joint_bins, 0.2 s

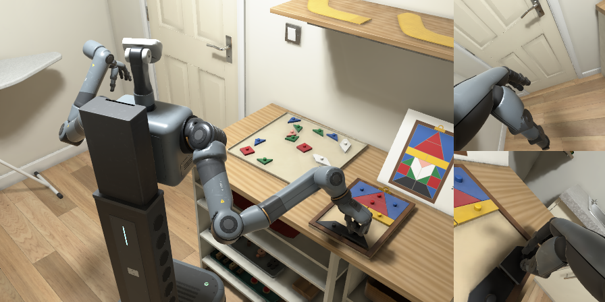R joints -46 31 54 118 25 -85 59, 109 -719 57, 0 1 -100, -8 -100 -1, 1, tips 16 33 124, 24 57 125, 6 44 70, -13 40 62. L joints 7 49 31 131 58 -108 16, 450 426 228, 0 0 -100, -100 0 0, 96, tips 17 13 122, 29 -106 123, 6 -107 125, -18 -107 121. Torso joints 576. Base. Camera -999 -796 1105, 74 36 -57, 42 -91 -3

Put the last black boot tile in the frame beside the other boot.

128 129 128 127 129 127 128 0 128 128 128 128 128 128 128 128 128 128 128 128 128 128 128 128 128 128 128 255 128 128 128 128 128 128 128 128 128 128 128 128 128 128 128 128
